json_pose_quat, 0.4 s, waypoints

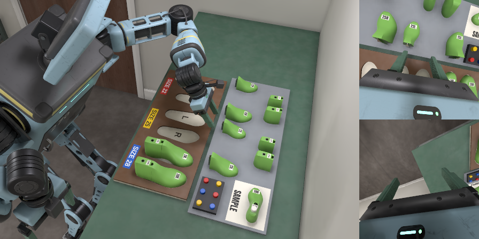R 401 -372 297, 0 0 -100, 0 100 0, 110. L 540 273 106, 46 9 -88, 18 -98 0, 58. Base. Camera 851 -580 1099, -31 59 -74, 88 47 0
{"right": {"position": [0.401, -0.372, 0.297], "rotation": [0.000, 0.000, 1.000, 0.000], "gripper": 0.110}, "left": {"position": [0.540, 0.273, 0.106], "rotation": [0.023, -0.966, -0.087, -0.243], "gripper": 0.058}, "base": [0.000, 0.000, 0.000]}

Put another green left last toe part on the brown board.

{"right": {"position": [0.401, -0.372, 0.298]}, "left": {"position": [0.579, 0.319, 0.095], "rotation": [0.024, -0.962, -0.087, -0.256]}}
